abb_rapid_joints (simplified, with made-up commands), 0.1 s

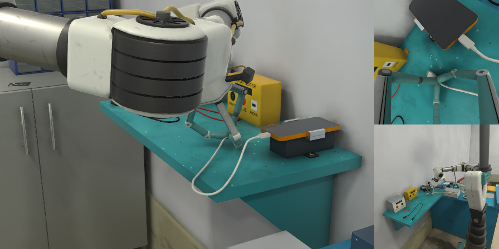R joints 85 48 -83 112 -115 68 38, 590 -73 -2, 43 23 -87, -77 -40 -49, 0, tips 0 -4 164, 7 2 167, -7 3 166. Torso joints 274. Camera 190 -1012 375, 29 91 -31, 95 -31 -1
MoveAbsJ [85.4,48.4,-82.8,111.9,-114.5,68.0,38.2], v10, fine, tool0;
g_MoveTo 0.0;
Set_thumb [0.0,-3.7,164.1];
Set_index [7.0,2.3,167.0];
Set_middle [-6.7,3.3,166.4];
Set_torso [273.8];

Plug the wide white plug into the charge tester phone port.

MoveAbsJ [86.4,48.6,-82.1,112.2,-113.3,69.1,37.9], v80, fine, tool0;
Set_thumb [0.0,-0.2,162.7];
Set_index [-2.9,-1.7,160.9];
Set_middle [2.0,-0.8,161.4];
